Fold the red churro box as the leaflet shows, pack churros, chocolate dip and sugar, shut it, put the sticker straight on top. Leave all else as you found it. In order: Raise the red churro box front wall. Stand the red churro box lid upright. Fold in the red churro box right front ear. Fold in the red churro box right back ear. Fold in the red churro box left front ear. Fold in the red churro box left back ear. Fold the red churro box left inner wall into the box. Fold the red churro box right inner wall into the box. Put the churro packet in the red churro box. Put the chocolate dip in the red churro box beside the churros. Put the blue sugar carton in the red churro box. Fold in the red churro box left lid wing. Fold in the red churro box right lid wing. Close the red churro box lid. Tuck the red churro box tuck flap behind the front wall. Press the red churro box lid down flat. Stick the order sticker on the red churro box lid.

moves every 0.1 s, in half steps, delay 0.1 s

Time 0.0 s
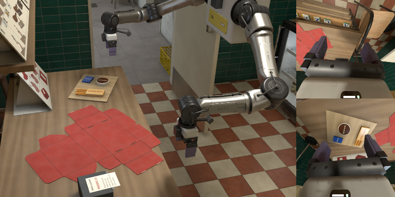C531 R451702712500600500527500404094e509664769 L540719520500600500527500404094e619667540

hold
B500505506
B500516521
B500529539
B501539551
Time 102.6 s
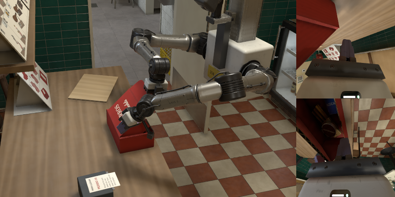C531 R509715596487599495594514532000e493670677 L473724554442580515440471425000e575659533

L449534593478546463500
L451536595478546463500e395546624
L465542580482538469500
L479548561485528477500
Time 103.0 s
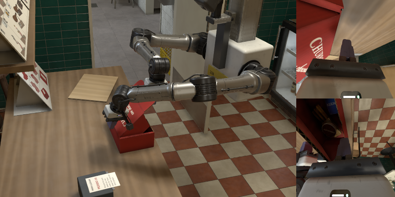C531 R509715596486599496594514532000e493670677 L461730572472595517413482455000e553670553

L506550534491514488500
L525540519496506496500
L524522505
hold
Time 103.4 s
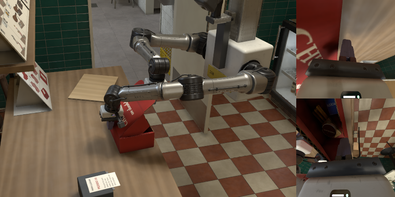C531 R509715596486599495594514532000e493670677 L462741581485598513406490468000e547676562

hold
hold
R498510500500500502500
R494520500498500508500
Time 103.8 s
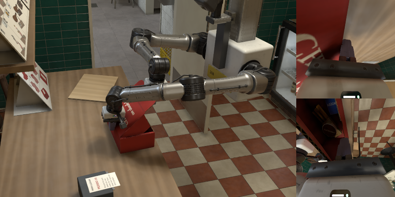C531 R509715596486599495594514532000e493670677 L462741581485598513406490468000e548676562

R496536502495500514500
R500546502493500518500e498506502
R498552502493500520500
R492556498493500520500
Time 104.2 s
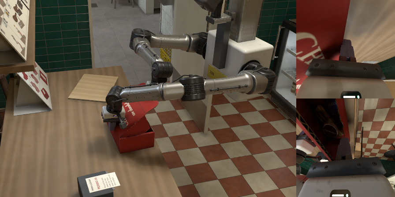C531 R509720596477597492592525532000e492671677 L462740581485598513406489468000e548676562

R484560497495502516500
R480558495496502508500
R482546497
R486532499504500496500
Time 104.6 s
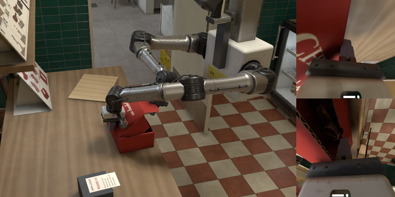C531 R507731596465593487588538530000e492675676 L462740581484598513406489468000e547676562

R486516497507500484500
R484510495508500471500
R480506493512502463500
R486500497514502463500
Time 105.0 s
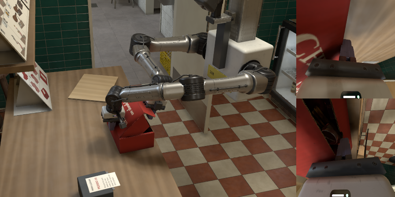C531 R505735595473596491590529532000e492678676 L462740581485598513406490468000e547676562

R510490505509502473500e500500500
R537478514503500484500
R555454521501500490500
R557432521
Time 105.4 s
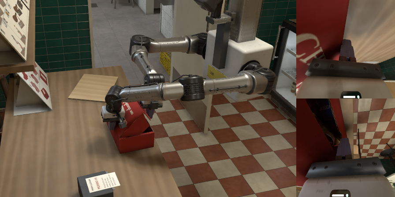C531 R507733596490599497594510533000e492679676 L462740581486598513406491469000e547677562

R539416514
R516412505500500502500
R492418496498500506500
R473436491499500510500
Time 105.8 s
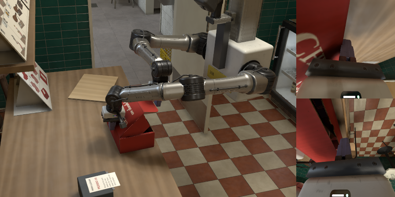C531 R514717599492600497594509532000e492670678 L462740581485598513406490468000e547676562

R465472488497500510500e506474500
R467506488497500510500
R478532493
R488546497
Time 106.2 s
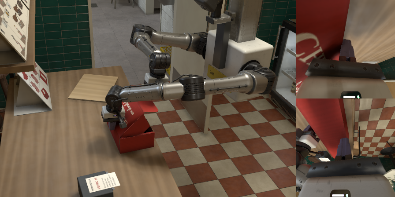C531 R508709596484599495593517532000e494665678 L462740581485598513406490468000e547676562

R490550497502500496500
R486550495502500492500
R482546495503500490500
R482544495505500488500
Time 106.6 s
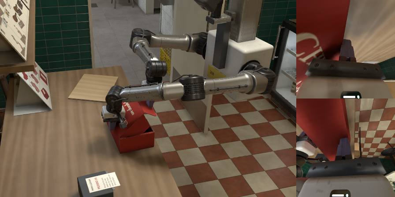C531 R505719595486599495594514532000e492671677 L462740581485598513406490468000e547676562

R484542495507500484500
R488540497507502482500
R492538498503502488500
R498538500
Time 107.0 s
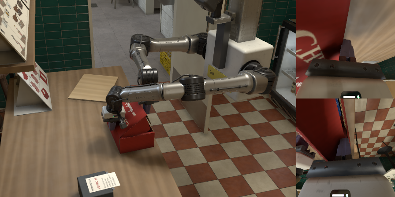C531 R501728594499600500595501532000e492680675 L462740581485598513406490468000e548676562

R502538502500500500500
R504536502e500512498
R502524502
hold
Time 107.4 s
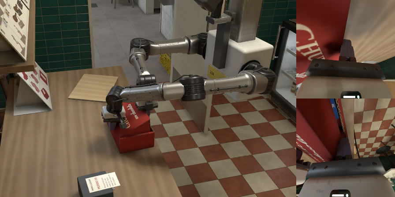C531 R502735594500600500595500533000e492683675 L462740581484598513406489468000e548676562

L502502500500500500500
hold
R500500502
R514502507
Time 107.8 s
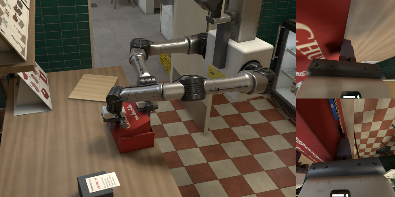C531 R502736594500600500595500533000e492683675 L462740581484598513406489468000e548676561

R529504512 L500498500
R529510510 L492478496
R520516507 L485454489498500502530e497480512
R512526503 L496440464493498512500e521450479
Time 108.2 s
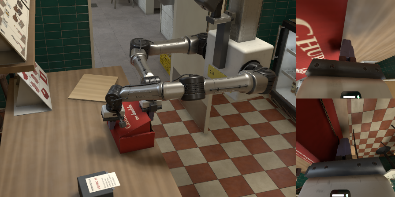C531 R507737596500600500595500532000e491684676 L461738581485598513406489468000e547676562

R510534503 L519440439487496525500e550430435
R510540501 L543450417484494533500e577420409
R510540501 L555462411482494537500e587432407
R506538502 L555470409480494539500e593462405
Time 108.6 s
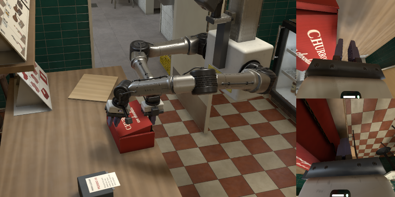C531 R509744597500600500595501532000e491687676 L466726567466594503411469467022e556663552

R506536502 L551476409480494539500e595494406
R502532502 L543480403480494539500e589510417
R502528500 L532488398480496539500e582524427
R500524500 L522496395480496539500e574540436
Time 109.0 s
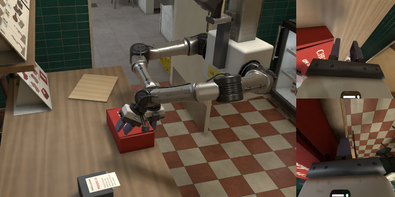C531 R510752597500600500595500532000e492692676 L477721544438577486428437471030e580660529

R500520500 L516504391480494539500
L514506389480494539500
R502514502 L514508389480494539500
L514508389480494539500
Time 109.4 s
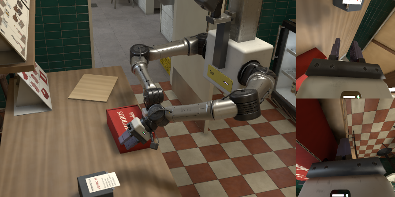C531 R510753597499600499595502532000e492692676 L480722524422557476447418478030e590669521

L514506393480494539500
L513506409482496533500
L512506427485496525500
L506502460491498515500
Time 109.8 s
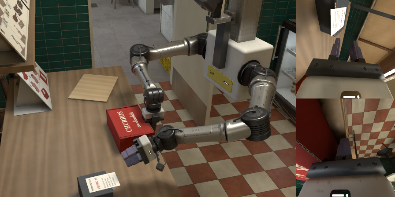C531 R510753597498600499595502532000e492692676 L482723503411532467470405488030e601685514

hold
L500500500
hold
R504510504 L502504500500500502500
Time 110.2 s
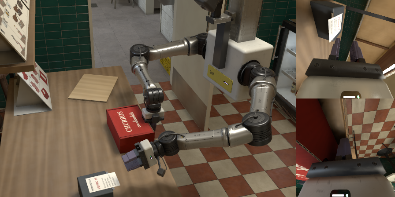C531 R510753597498600499595502532000e492692676 L482723500410527465474404490030e603690514

R504494504 L500528498496500508500
R506470506 L500554496495500516500
R503440510 L496566498493500518500e499588512
R495418514 L488560495493500518500e493584518
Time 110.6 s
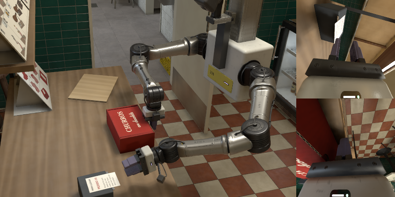C531 R510749597499600500595501532000e492691676 L482731499408520465482402493030e604698514

R487410521 L473542490495500512500e475560521
R478412529 L463528484498498506470e463534522
R458426536 L463510486
R434440540500500502500 L473506490500500500500
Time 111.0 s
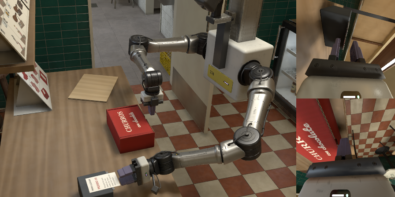C531 R505729604500600500595500532000e489679684 L476739497407512464489401495030e597711519

R420458539e491474551
R414472537e493482544 L498500498
R412478537e494488538 L500500500
R412478537
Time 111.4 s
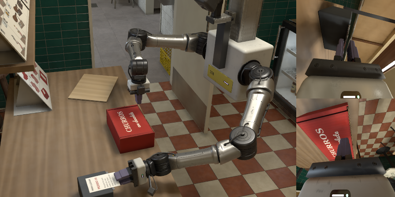C531 R490722611499600500595501532000e488676692 L474739496407512464489401495009e595712520

R424480532500500502500
R441484523
R471492512
R490498505
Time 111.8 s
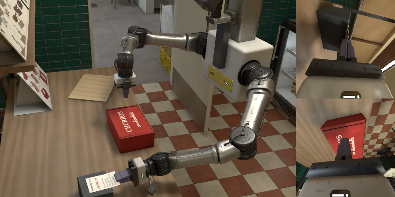C531 R475718617499600500595501532000e487675698 L474738496407511464490401496000e595712520

hold
hold
R500500502
hold
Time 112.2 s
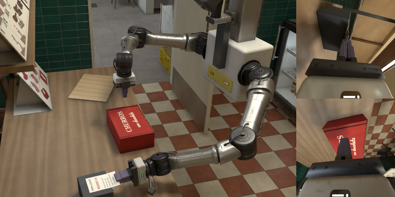C531 R475718617498600500595502532000e487675698 L474738496407511464490401496000e595712520

R500500504
hold
hold
R500500500
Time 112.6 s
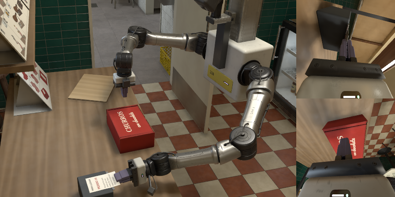C531 R475718617498600500595502532000e487675699 L474738496407511464490401496000e595712520

hold
L500504500
L500492500
L500474502
L506446504
L517430509
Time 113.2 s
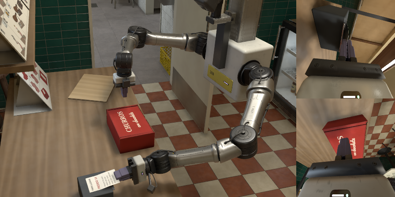C531 R475718617498600500595502532000e487675698 L474735496407512464489401496000e595710519

L524430533
L525444561
L523470587500502498500
L520488601e508482496
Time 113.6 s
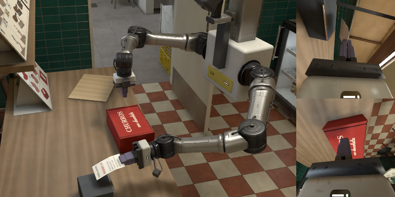C531 R475718617498600500595502532000e487675698 L479721505407512464489401495000e601699515

L520498605e496492500
L520500607e492498502
L520502607502502498500
L518500607
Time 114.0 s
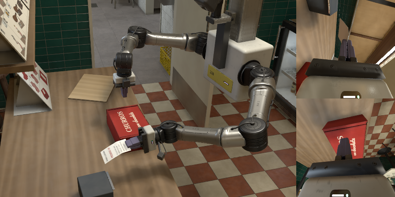C531 R475718617498600500595502532000e487675698 L484721527407513465488401496000e601697515

L518500607
L518500607500502500500
L520500605e463508516
L518500605e455508521
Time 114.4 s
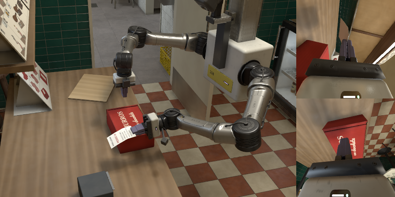C531 R475718617498600500595502532000e487675698 L488721550407514466487401495000e596699517

L518498605e447510527
L518498605500502498500e446514531
L520500607e442514535
L518500605e436518544
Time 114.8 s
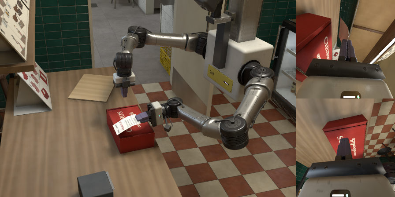C531 R475718617498600500595502532000e487675698 L492720572407515467486401495000e586701522

L508502606502500500500e429518554
L496504602e425518562
L487506587e435516560
L484506565e451512549
